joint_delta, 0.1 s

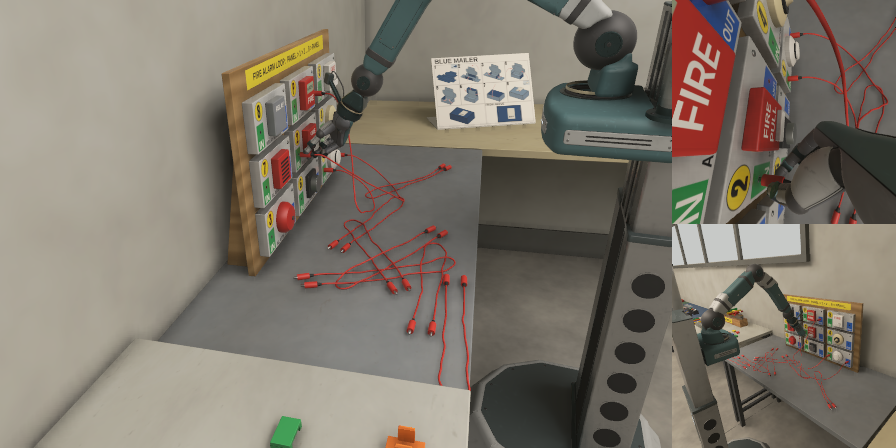R joints -5 49 100 0 126, 701 75 1008, 67 55 -50, -3 -65 -76, 1, tips 15 36 123, 16 59 125, 7 45 63. Torso joints 796. Base. Camera 155 1236 1442, 34 -83 -45, -93 -36 -4

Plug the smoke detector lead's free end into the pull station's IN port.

R499502471556499499t503512496i502486495m500500500 B500500500
